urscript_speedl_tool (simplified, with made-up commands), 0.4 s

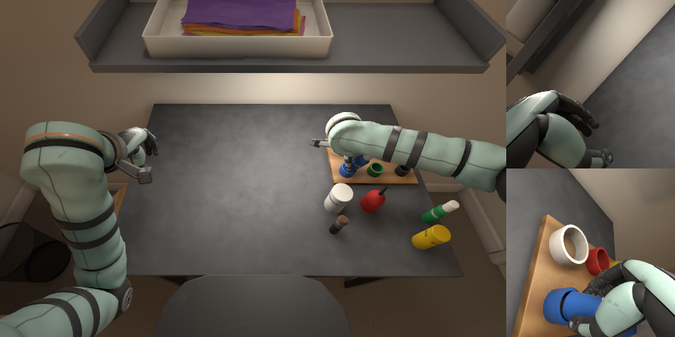R 286 561 360, 20 95 -25, 65 6 76, 25, tips 14 20 104, 17 59 105, 2 58 105. L -214 404 269, 0 100 7, -1 7 -100, 29, tips 13 -19 104, 18 -60 105, 3 -60 105. Base. Head 0 52. Camera 624, 0 85 52, 100 0 0

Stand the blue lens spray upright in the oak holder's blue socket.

right: speedl(in_tool([0.005, 0.000, 0.002, 0.01, -0.21, 0.01]), a=5)
right: rq_move(221)
right: set_thumb([0.000, 0.000, 0.000])
right: set_index([0.000, 0.000, 0.000])
right: set_middle([0.000, 0.000, 0.000])
left: speedl(in_tool([0.000, 0.000, 0.000, 0.00, 0.00, 0.00]), a=5)
left: rq_move(164)
left: set_thumb([0.000, 0.000, 0.000])
left: set_index([0.000, 0.000, 0.000])
left: set_middle([0.000, 0.000, 0.000])
set_base([0.000, 0.000, 0.000])
set_head([0.00, 0.00])
